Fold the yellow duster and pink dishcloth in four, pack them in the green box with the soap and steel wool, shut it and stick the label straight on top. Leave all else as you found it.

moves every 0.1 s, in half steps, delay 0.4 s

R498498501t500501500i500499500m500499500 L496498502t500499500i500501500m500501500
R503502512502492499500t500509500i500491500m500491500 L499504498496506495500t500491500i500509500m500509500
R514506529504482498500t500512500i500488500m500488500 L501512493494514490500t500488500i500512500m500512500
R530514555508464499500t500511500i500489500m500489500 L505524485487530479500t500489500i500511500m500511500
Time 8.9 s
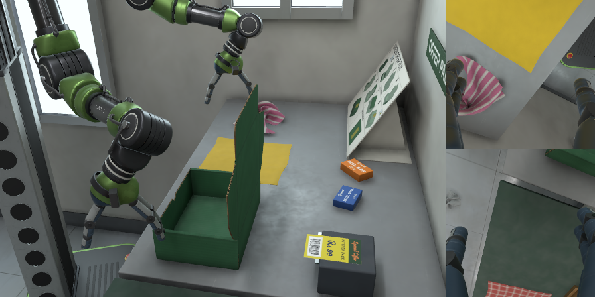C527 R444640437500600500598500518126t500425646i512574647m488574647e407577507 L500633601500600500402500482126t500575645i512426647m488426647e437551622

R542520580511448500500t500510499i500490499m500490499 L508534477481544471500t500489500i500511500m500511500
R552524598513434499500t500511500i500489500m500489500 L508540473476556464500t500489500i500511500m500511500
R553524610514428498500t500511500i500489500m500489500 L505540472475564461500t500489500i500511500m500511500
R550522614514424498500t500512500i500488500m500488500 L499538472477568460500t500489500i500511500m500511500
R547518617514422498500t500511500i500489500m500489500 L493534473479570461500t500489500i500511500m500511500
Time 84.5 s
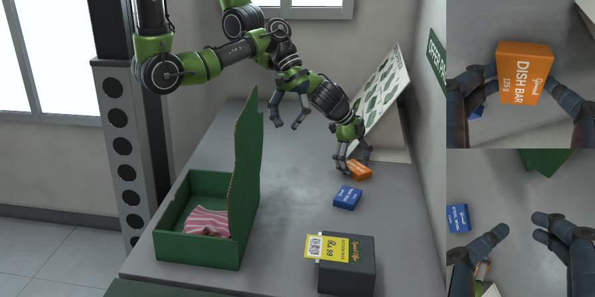C527 R538628538484595473414500552026t500478645i512521647m488522647e457581519 L590671547514595472590500543046t500532645i512469647m488469647e512575606

hold
R503490486506504498500t500491500i500509500m500508500 L498480501
R506482467513510495500t500483500i500517500m500517500 L496458502500498500500
R512468441521520489500t500477500i500523500m500523500 L482432503498492501500
R519462421527526487500 L461418510499484503500
R537468406526528485500 L428420526499472503500
R553486404521526487500 L406432544497460503500
R573518421509518496500 L395446566497450503500
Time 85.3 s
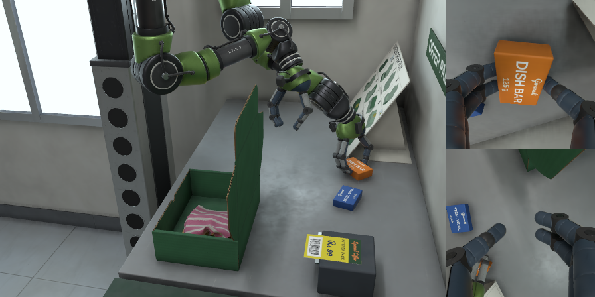C527 R539627535485596478416499554048t500467645i512531647m488532647e455581518 L590667547514595472590500544046t500532645i512469647m488469646e509576609

R588546441498508505500 L401454585497444503500
R596568466489500511500 L410458601500442504500
R598580480483492516500 L418460608502442504500
R594586491478486516500 L421460611503442501500
R589588495478480514500 L421458611504444500500
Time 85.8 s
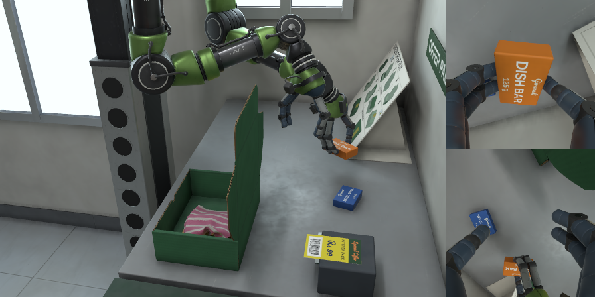C527 R551626517488599495427495568075t500454645i512545647m488545647e460581521 L573652556520595475574502567046t500532645i512469647m488469646e493581622

R576588494480476509500 L425456605504448498500
R562582491484474503500 L429456595504454498500
R543568488490476496500 L442464574504462498500
R528552488495482493500 L458472555504472498500
R514532492498488494500 L475484532
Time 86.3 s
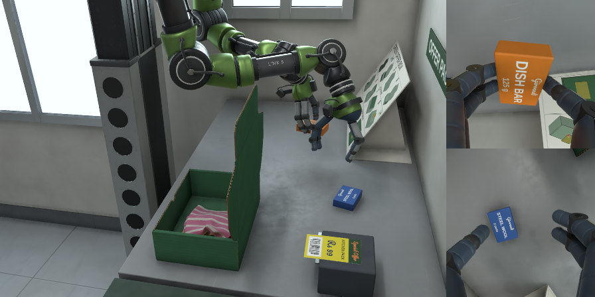C527 R570643513479596481421495562075t500454645i512545647m488545647e483578524 L557644579527595485542502591046t500532645i512469647m488469646e480580638

L487492516503492501500
hold
hold
hold
R498498501
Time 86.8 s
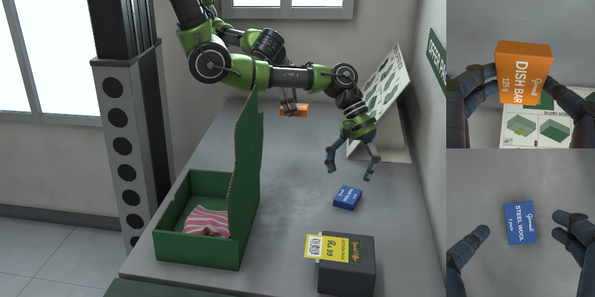C527 R576653511483595474415499553075t500454645i512545647m488545647e488577524 L549638590530595492525501597046t500532645i512469647m488469646e475578645

R499506503
R500522504
R500540506499498498500
R500552506
R500558504
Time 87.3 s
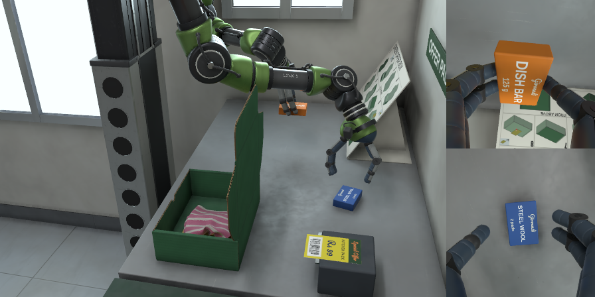C527 R576654511484595474415500552075t500454645i512545647m488545647e488577524 L549638590529595492524500597046t500532645i512469647m488469646e475579645

R500558504
R499554503
R500548500
R497536499
hold
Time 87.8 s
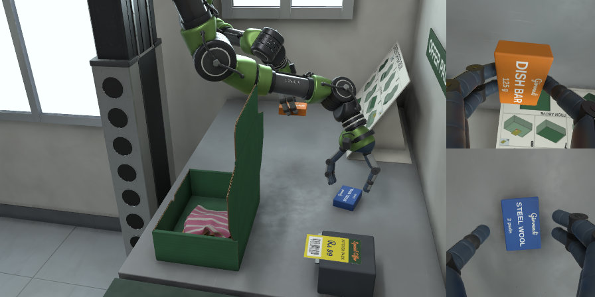C527 R577664512484595473414500551075t500454645i512545647m488545647e492575525 L549638590529595493524500597046t500532645i512469647m488469646e475579645

hold
hold
hold
Rt500505500i500496500m500496500
Ri500495500m500495500
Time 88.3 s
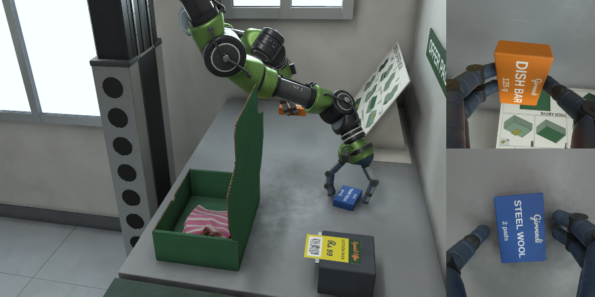C527 R577671512484595473414500551075t500454645i512545647m488545647e497574526 L549638590529595493524500597046t500532645i512469647m488469646e475579645

Rt500505500i500495500m500495500
Rt500505500i500495500m500495500
Rt500505500i500495500m500495500
Rt500505500i500495500m500495500
Rt500505500i500495500m500495500
Rt500505500i500495500m500495500
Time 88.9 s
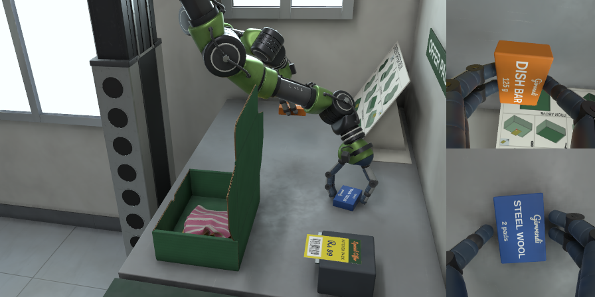C527 R577671512484595473414500551063t500460645i512539647m488540647e497574526 L549638590529595493524500597046t500532645i512469647m488469646e475579645

Rt500505500i500495500m500495500
Rt500499500i500499500m500499500
Rt500509498i500493499m500493499
Rt500519495i500486497m500486497
Rt500527492i500480495m500480495
Rt500525493
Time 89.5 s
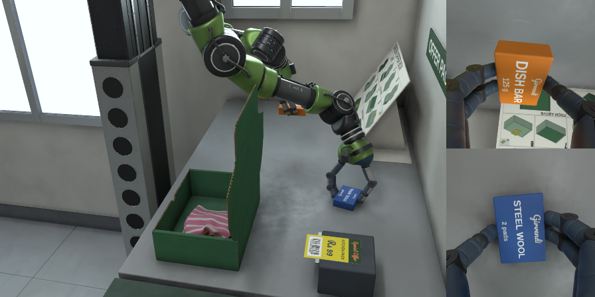C527 R577671512484595473414500551053t500464645i512534647m488534647e497574526 L549638590529595492524500597046t500532645i512469647m488469646e475579645

Ri500479495m500479495
Rt500524493
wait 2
R498478501
R496454502
R489420509498500501500
R475398517496502502500
R454384530493504505500
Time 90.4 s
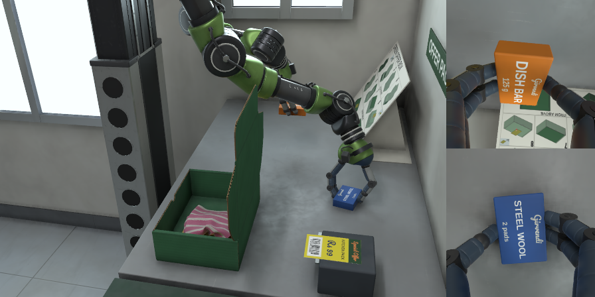C527 R577670512484595473414500551049t500468644i512534647m488534647e496574526 L549638590529595492524500597046t500532645i512469647m488469646e475579645

R436380540493506505500
R422380542496506506500
R416380538499504507500
R414380532504502505500 L497498499
R413380530506500504500
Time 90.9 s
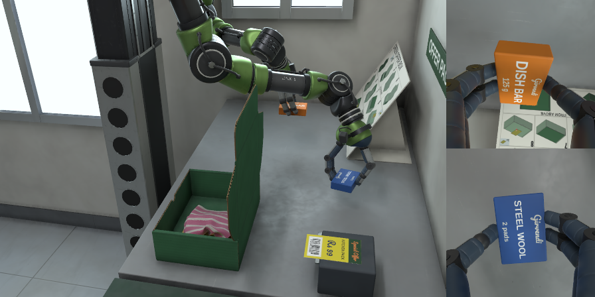C527 R573653515483594471415501552049t500468644i512534647m488533647e483578525 L549638590529595493524500597046t500532645i512469647m488469646e475579645

R410382534510496502500
R407386537509492501500
R406390544507486501500
R404394551504482500500
R402402561502478499500
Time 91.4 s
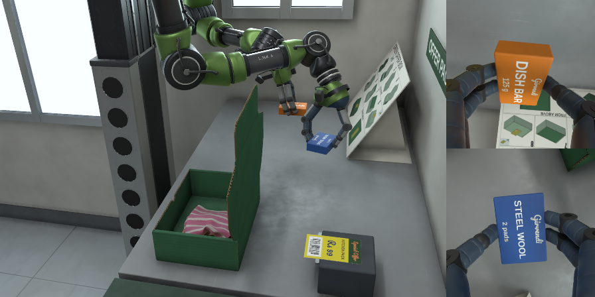C527 R554626523481595473415498553049t500468644i512534647m488533647e467581523 L549638590529595492524500597046t500532645i512469647m488469646e475579645

R400408566501474497500
R400418566499470498500
R403428563497470499500
R419444549496474500500
R438460537497480499500
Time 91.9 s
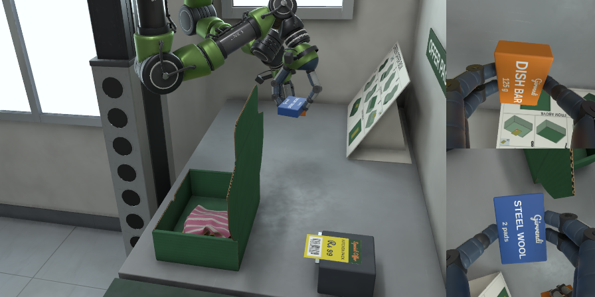C527 R537607533485596474410498543049t500468644i512534647m488533647e455581518 L549638590529595492524500597046t500532645i512469647m488469646e475579645

R462478523
hold
hold
hold
hold
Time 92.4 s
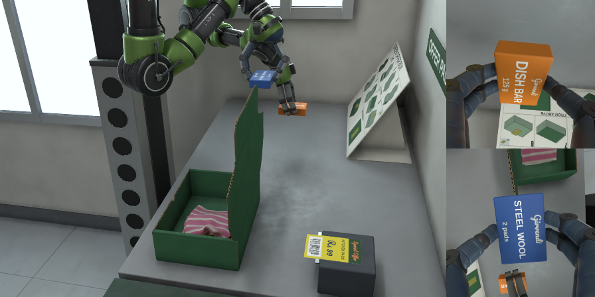C527 R521594543493595471403501526049t500468644i512534647m488534647e451580512 L549638590529595493524500597046t500532645i512469647m488469646e475579645

hold
B497496500
B492489500
B486480500
B481472500
R490498491 Lt500477494i500522493m500523493 B476465501
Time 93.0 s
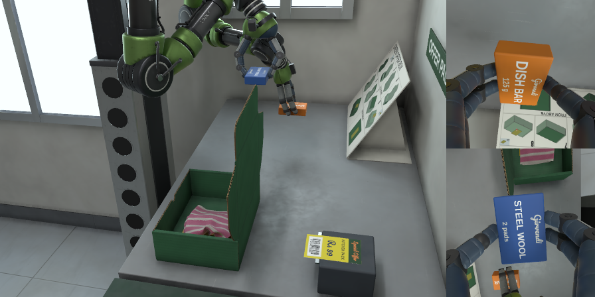C527 R519594544492595471403500525049t500468644i512534647m488533647e451580511 L549638590529595492524500597046t500532645i512469647m488469646e475579644

B471458501
B467453500
B464448500
B462445501
B461443501
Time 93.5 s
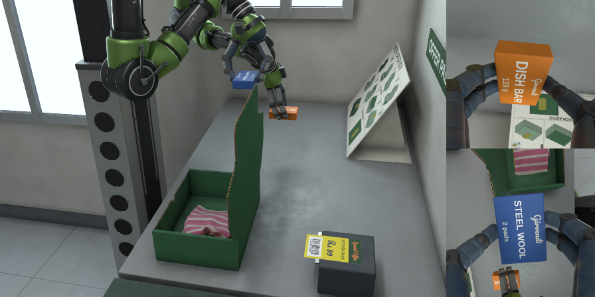C527 R507593534493595471403500525049t500468644i512534647m488533647e437580499 L537638580529595492524500597046t500532645i512469646m488469646e461579632

B460442501
B460442500
B460443500
B462446500
B465450501
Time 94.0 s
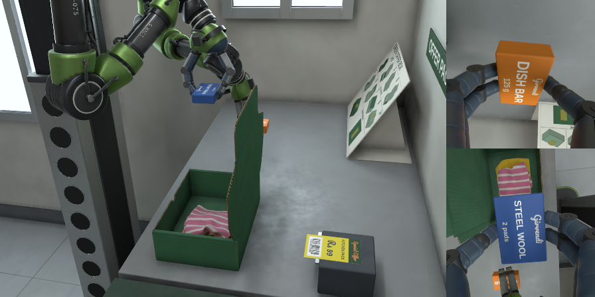C527 R481593511493595471403500524049t500468644i512534647m488533647e411580476 L511638557529595493524500597046t500533645i512470646m488470646e434579609

B469455501
B473461501
B477467500
B482475500
B488483500
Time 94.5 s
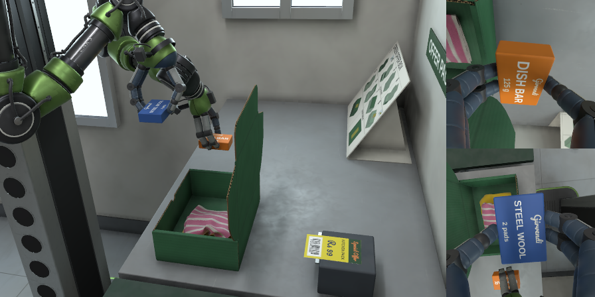C527 R455593488493595471403500524049t500468644i512534647m488533647e385580454 L484638534530595493524500597046t500533645i512470646m488470646e409579587

B494491500
hold
hold
hold
hold
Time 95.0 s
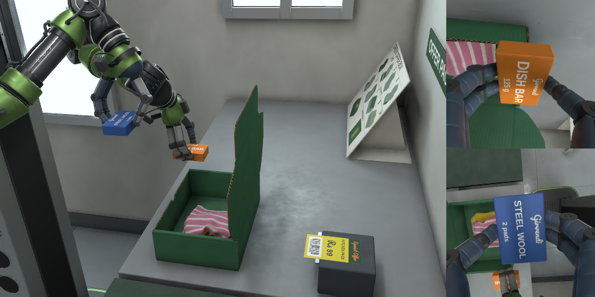C527 R442593477493595471403500524049t500468644i512534647m488533647e375580444 L471638523530595493524500597046t500533645i512470646m488470646e397579577

hold
L498498496
L517500495501494502500
L542504487501490508500
L570504464499486518500
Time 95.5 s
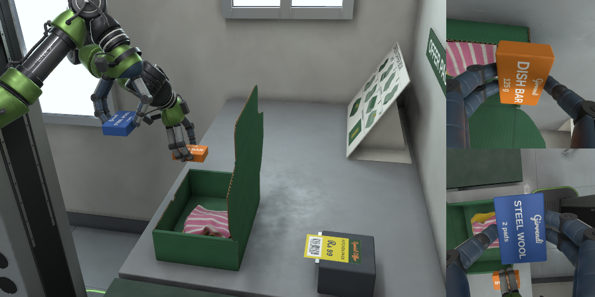C527 R443593477493595471403500524049t500468644i512534647m488533647e375580444 L472638523529595493524500597046t500533645i512470646m488470646e398579577

L589502439498486527500
L593498411497494523500
L586500394498502512500
L564520389502510488500t500475493i500520495m500521494
L544544393502514469500
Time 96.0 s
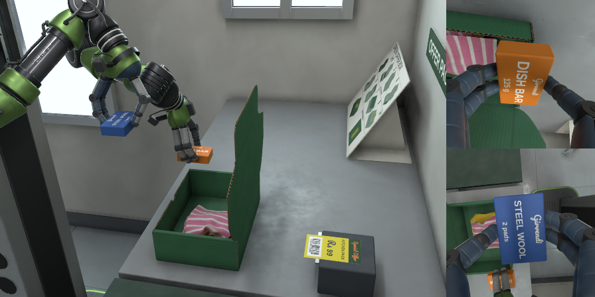C527 R442593477493595471403500524049t500468644i512534647m488533647e374580444 L479639520524597494518502598046t500533645i512470646m488470646e406581566

L522576423500512470500
L508598458
L500598485499504492500
L498584496
L498562501
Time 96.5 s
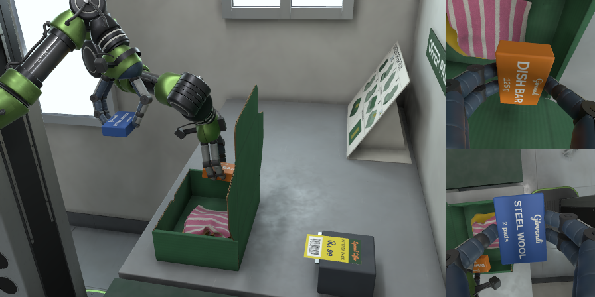C527 R442593477493595471403500524049t500468644i512534647m488533647e374580444 L494646497527596494522500598046t500533645i512470646m488470646e420580549

L497548503
L496540502
L496534502
L496524502
hold
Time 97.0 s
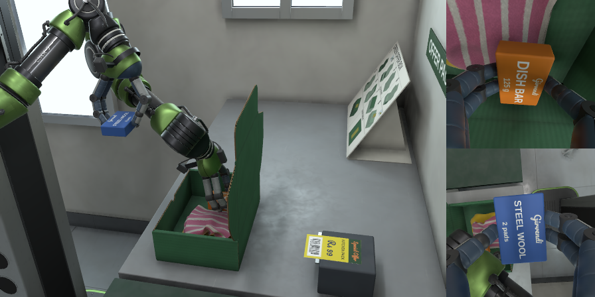C527 R443594477493595471403500524049t500468644i512534647m488533647e375580444 L495662495530595493524499597046t500533645i512470646m488470646e423579545

Lt500474491i500519495m500519495
hold
hold
Lt500477493i500517496m500517496
Lt500490498i500507499m500507499
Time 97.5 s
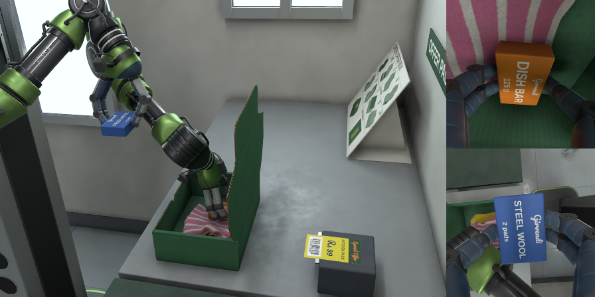C527 R442593477493595471403500524049t500468644i512534647m488533647e374580444 L495667495530595493524500597046t500533645i512470646m488470646e425578543

Lt500504500i500495500m500495500
Lt500509501i500492500m500491500
Lt500510501i500491500m500491500
Li500494500m500494500
Lt500503500m500498500
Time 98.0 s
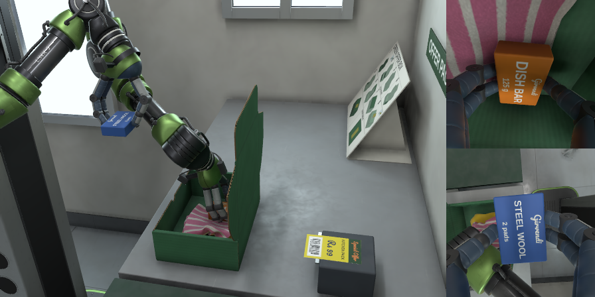C527 R442593477493595471403500524049t500468644i512534647m488533647e374580444 L495667495530595493524500597048t500533645i512467647m488467647e425578543

Lt500500499
Lt500499500i500500501
Li500501500
Li500501500
hold
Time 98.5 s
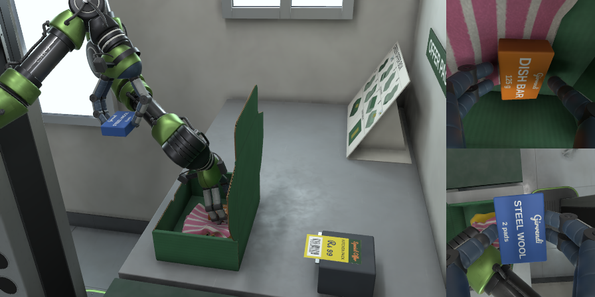C527 R442593477493595471403500524049t500468644i512534647m488533647e374580444 L495667495530595493524500597064t500541646i512461647m488460647e424578543

Rt500523494i500478494m500479494 Li500499500
hold
L500496500
L500480500
L499456503
L497424508
R503498501 L497398519499502503500
R524498501 L497386540492514516500
R551498498497500499500 L497384564485528532500
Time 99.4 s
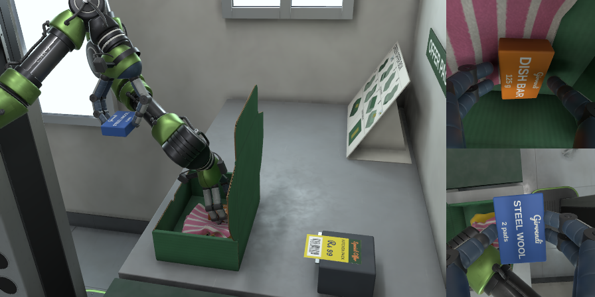C527 R442593477493595471403500524049t500467645i512533646m488533646e374580444 L495664495530595493524500597064t500541646i512460647m488460647e424578544

R571500498497498497500 L497388586479538543500
R577502498495498498500 L498392598476544547500
R575508497495498498500 L500396602474544548500
R570518497 L504398598476546545500
R570544497 L513404581477548533500
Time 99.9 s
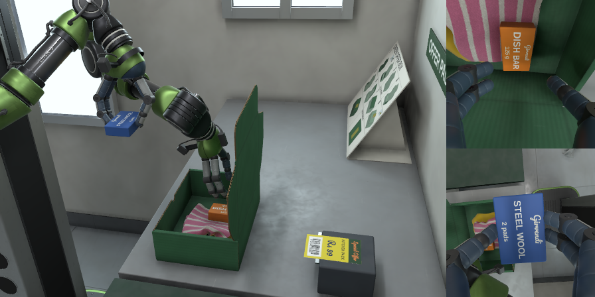C527 R447593476493595470403500524049t500467645i512533646m488533646e378581448 L494645501519597486532508594064t500541646i512460647m488460647e417580555

R571574494 L519410566479550517500
R567600494 L525420550481550506500
R560618494 L532426541480548500500
R555624496504500498500 L536428535480548498500
R553628497 L538430534480546498500
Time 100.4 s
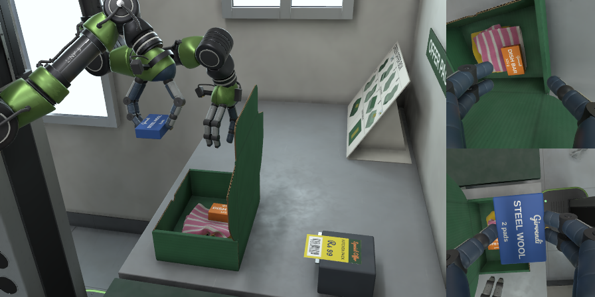C527 R465600476493594468403501523049t500467645i512533646m488533646e385581454 L495623521480593468556538574064t500541646i512460647m488460647e418581558

R553630497 L541434530481546497500
R550630496504500498500 L544438527481546497500
R544630497 L552450520482550493500
R536630498 L562466513481554486500
R522624500502498499500 L577490498484556477500
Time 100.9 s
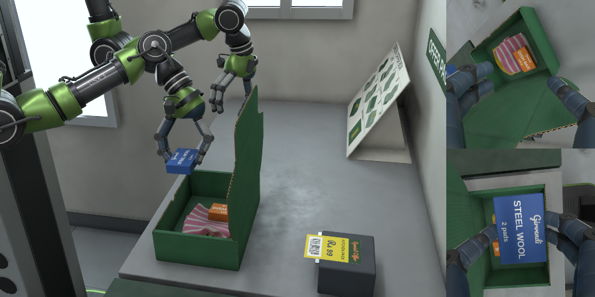C527 R477625475493595469403500524049t500467645i512533646m488533646e388581456 L503608529469588463576546545064t500541646i512460647m488460647e427579557

R508612499 L586512488486556471500
R502588499 L577522483488548472500
R497566499 L560520483493536477500
R498548501 L534514488496520484500
R496540502 L515506494
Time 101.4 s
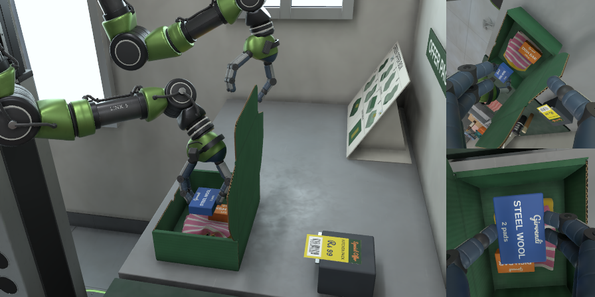C527 R485649474492595469403500524049t500467645i512533646m488533646e395580459 L515602531463586465590542511064t500541646i512460647m488460647e440576557

R497536499
R496534500
R497524499
hold
hold
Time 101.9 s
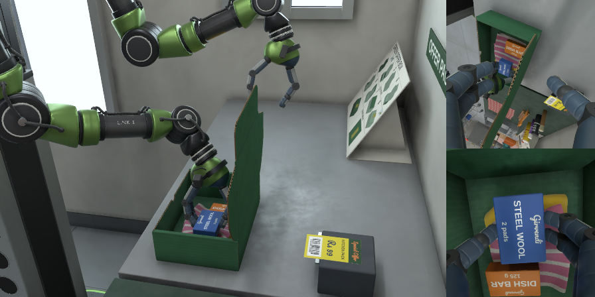C527 R485662474493595470403500523049t500467645i512533646m488533646e398580460 L525605529468589469595531491064t500541646i512460647m488460647e444575557

hold
hold
hold
hold
L497498497
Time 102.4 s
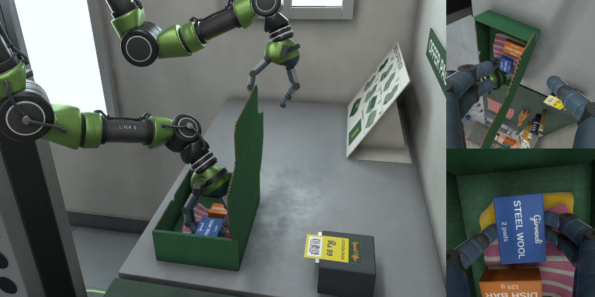C527 R485666474493595470403500523049t500467645i512533646m488533646e399579461 L525605529468589468595531491064t500541646i512460647m488460647e444575557

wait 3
Rt500518496i500484497m500485497
Rt500506499i500495499m500495499
Rt500499500i500501500m500501500
Rt500498500i500502500m500502500
Rt500497500i500503500m500503500
Rt500496500i500504500m500504500
Rt500493500i500506500m500506500
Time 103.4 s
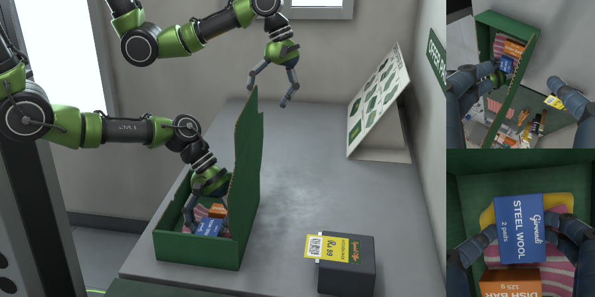C527 R485666474493595470403500523051t500466645i512534646m488534646e399579461 L525605528468589468595531491064t500541646i512460647m488460647e443575557

hold
hold
hold
hold
hold
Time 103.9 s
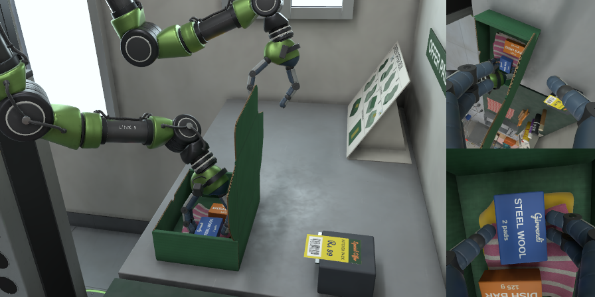C527 R485666474493595470403500523064t500459645i512540646m488540646e399579461 L525605528468589468595531491064t500541646i512460647m488460647e443575557

R497478499 Lt500492500i500508500m500508500
R497452499 Lt500488500i500512500m500512500
R494416490503504501500 Lt500488500i500512500m500512500
R490390476506508504500 Lt500497500i500502500m500502500
R482376451516516508500 Lt500489497i500508498m500508498
R472374429524526511500 Lt500498500i500502500m500502500
R467378412532532515500 Lt500490498i500508499m500508499
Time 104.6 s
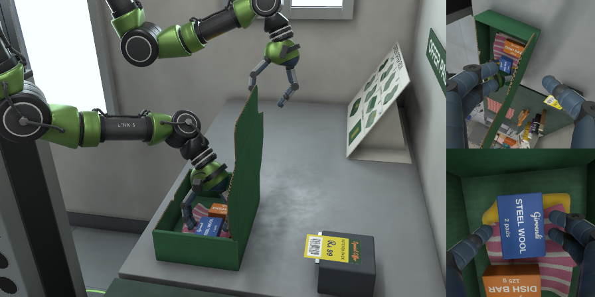C527 R484657474493595471403500524067t500457645i512541646m488541646e397580460 L525605528468589468595531491043t500530646i512470647m488470647e443575557

R466380404535534516500 Lt500501501i500501501m500501501
R474380402537532515500 Lt500495499i500504499m500504499
R487378403537526510500 Lt500503501i500499500m500499500
R506376406539518505500 Lt500503501m500499500
R522376408540512503500
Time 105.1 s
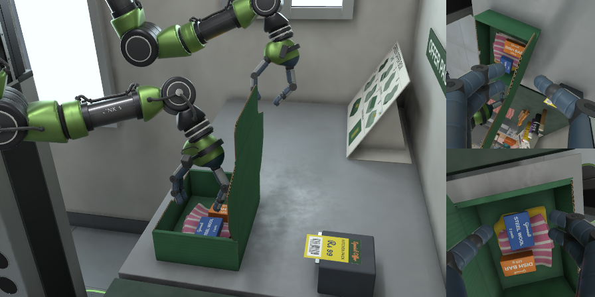C527 R480635461482598489409488539067t500457645i512541646m488541646e389581455 L525605528468589468595531491030t500523644i512476646m488476646e443575557

R538382410543508499500
R554396412544506497500
R577438426540502492500
R594482441534496488500
R590512462525494487500
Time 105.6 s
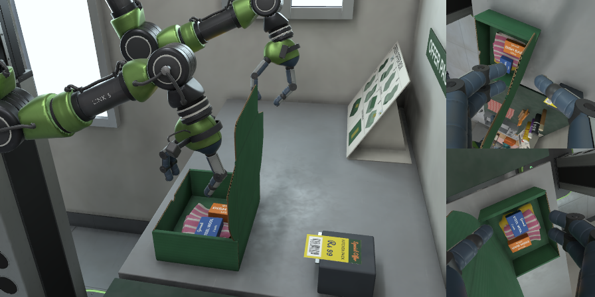C527 R481610443479596520415472545067t500457645i512541646m488541646e397580452 L525605528468589468595531491034t500526646i512475646m488475646e443575557

R571520477517496489500
R541514489
hold
hold
R498500501499500498500 L496498502
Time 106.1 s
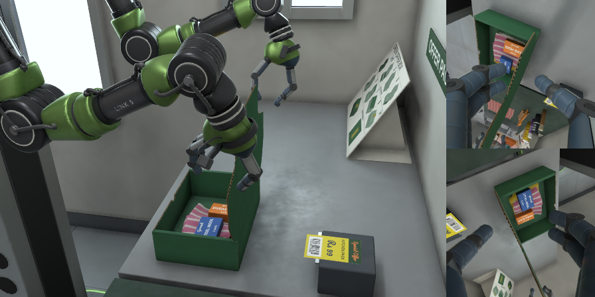C527 R499604431484589542412468536067t500457645i512541646m488541646e414575443 L525605528468589469595531491034t500526646i512475646m488475646e443575557

R498500501
hold
hold
hold
L499500503
